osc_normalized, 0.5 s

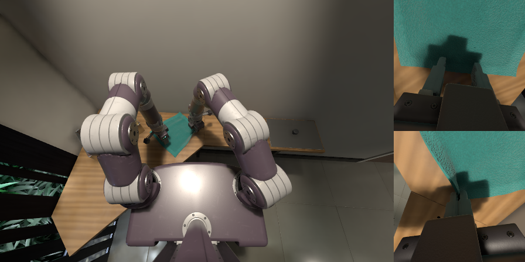R 432 7 840, 0 0 -100, 78 63 0, 4. L 366 205 841, 1 0 -100, -75 -66 -1, 48. Base. Head 0 63. Camera 6 2 1658, 45 0 -89, 0 -100 0

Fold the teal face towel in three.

[-0.001, -0.003, 0.001, 0.000, 0.000, 0.000, 0.96, -0.416, -0.395, 0.032, -0.005, -0.007, 0.171, -0.01, 0.000, 0.000, 0.000, 0.000, 0.000]
